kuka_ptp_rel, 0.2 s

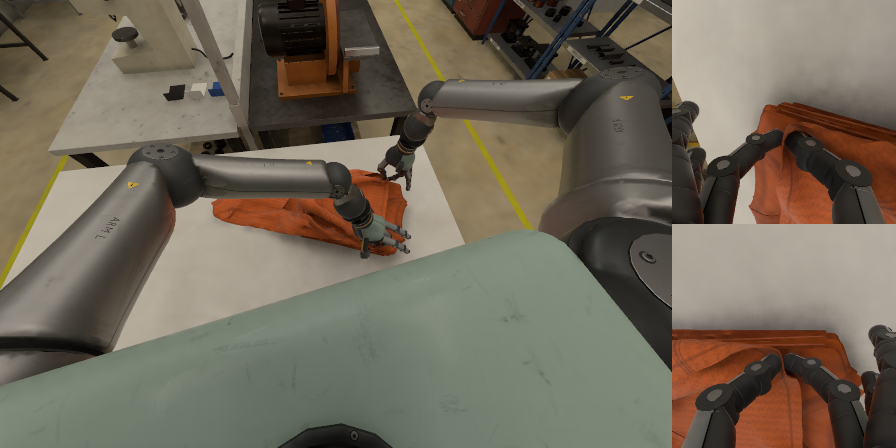R joints 83 55 -108 87 -58 1 -119, 551 -348 85, 8 13 -99, -48 -87 -15, 0, tips 0 -11 146, 23 80 144, 0 7 148, -23 80 144. L joints 76 -6 -110 88 -46 -1 63, 320 -228 86, -22 -41 -88, 43 77 -47, 0, tips 0 10 146, 23 -80 144, 0 -7 148, -23 -80 144. Torso joints 852. Base. Camera 116 -21 738, 42 -13 -90, -29 -96 0

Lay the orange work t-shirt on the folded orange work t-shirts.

R: PTP_REL {A1 0.18, A2 -0.01, A3 0.07, A4 0.09, A5 -0.23, A6 0.03, A7 0.11}
R: SET_thumb({thumb_x 0.0, thumb_y -14.8, thumb_z 3.0})
R: SET_index({index_x 0.0, index_y 11.1, index_z -6.1})
R: SET_middle({middle_x 0.0, middle_y 16.8, middle_z 4.9})
R: SET_ring({ring_x 0.0, ring_y 11.1, ring_z -6.1})
L: PTP_REL {A1 0.20, A2 0.15, A3 0.19, A4 0.28, A5 -0.17, A6 0.05, A7 0.14}
L: GRIP(0.4)
L: SET_thumb({thumb_x 0.0, thumb_y 14.1, thumb_z 2.2})
L: SET_index({index_x 0.0, index_y -11.0, index_z -6.5})
L: SET_middle({middle_x 0.0, middle_y -16.9, middle_z 4.1})
L: SET_ring({ring_x 0.0, ring_y -10.9, ring_z -5.9})
